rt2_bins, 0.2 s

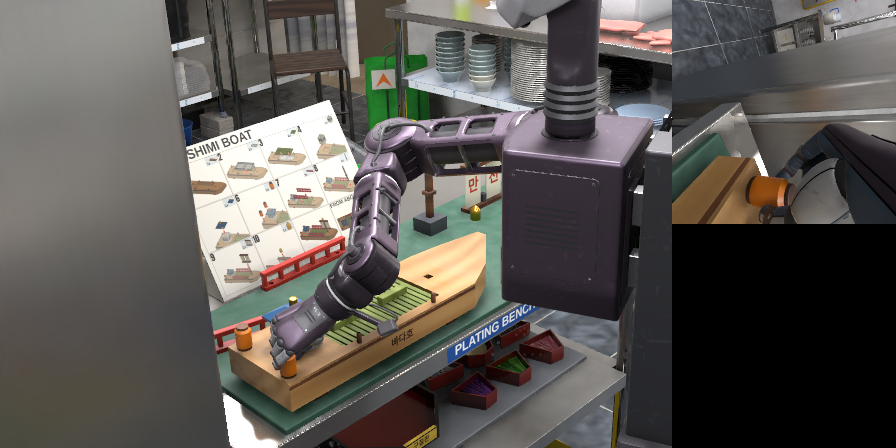R 428 121 920, 55 -21 -81, 35 94 -1, 13, tips 13 21 104, 13 55 106, 5 37 56, -8 35 50, -18 35 45. Base. Camera -238 1085 1673, 46 -78 -42, -88 -47 -7

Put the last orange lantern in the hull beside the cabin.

0 128 128 128 128 128 128 215 128 124 129 128 132 129 128 128 128 128 128 128 128 128 128 128 128 128
